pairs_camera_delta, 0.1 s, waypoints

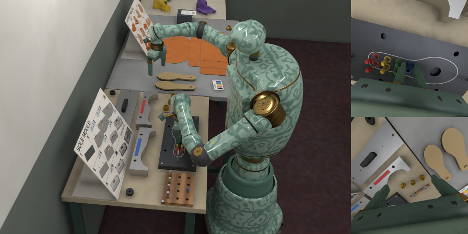R -98 -257 2079, -3 79 61, 53 -51 68, 110. L 15 101 1868, -4 79 61, 8 -60 79, 20. Base. Camera 1262, 4 -79 -61

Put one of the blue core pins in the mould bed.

R: position x=+0 y=-1 z=-1 rotation rx=-0.3 ry=+0.2 rz=+0.3 | L: position x=+0 y=+0 z=+0 rotation rx=+0.1 ry=-0.5 rz=-0.4 | base forward=+0 left=+0 turn_left=+0.0
